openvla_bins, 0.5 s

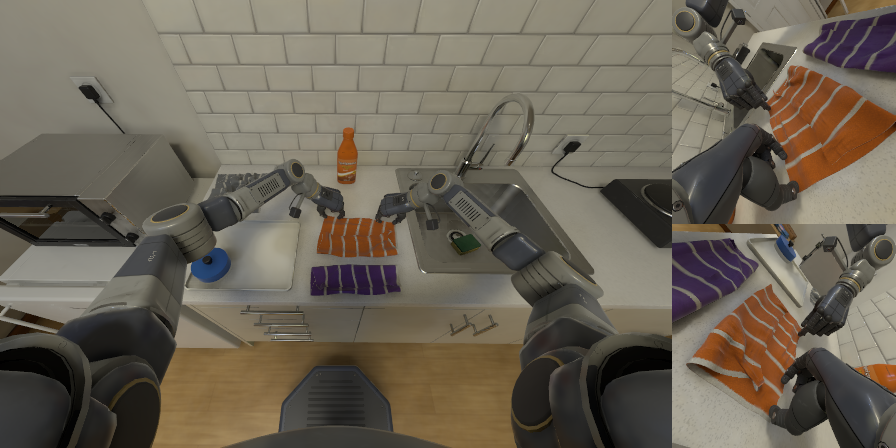R 179 -9 780, 2 43 90, -99 -9 6, 21, tips 15 22 124, 15 72 125, 6 43 74, -10 40 66, -22 39 60. L -14 -28 794, 2 43 90, -99 -8 6, 20, tips 15 -22 124, 15 -72 125, 7 -43 74, -10 -40 66, -21 -39 60. Base. Head 0 52. Camera 1541, 0 -62 -79

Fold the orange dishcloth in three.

129 134 133 128 128 128 56 128 128 128 128 128 128 128 128 128 128 128 128 128 128 128 128 133 134 128 128 128 53 128 128 128 128 128 128 128 128 128 128 128 128 128 128 128 128 128 128 128 128
